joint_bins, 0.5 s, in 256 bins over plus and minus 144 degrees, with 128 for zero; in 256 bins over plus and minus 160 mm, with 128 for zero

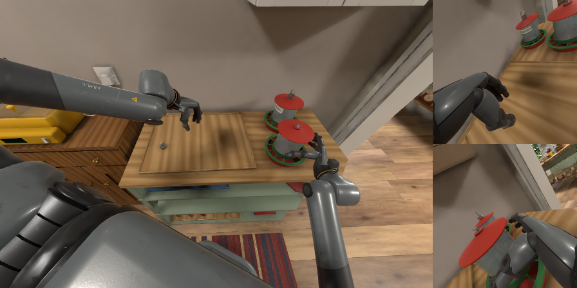R joints -2 12 -17 114 17 -31 76, 608 -104 862, 46 85 -26, 88 -48 0, 96, tips 17 -36 107, 32 130 106, 6 131 107, -20 131 104. L joints 10 123 -23 140 68 -33 61, 482 305 923, -1 0 -100, -100 10 1, 39, tips 17 -19 124, 26 -74 125, 6 -75 124, -13 -40 67. Torso joints 556. Base. Head 25 49. Camera 121 32 1313, 59 27 -76, 42 -91 0

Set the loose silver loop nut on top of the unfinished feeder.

128 128 128 128 128 128 128 255 128 128 128 128 128 128 128 128 128 128 128 128 136 135 102 126 110 141 139 105 128 128 128 128 128 128 128 128 128 128 128 128 128 128 128 128 128 128
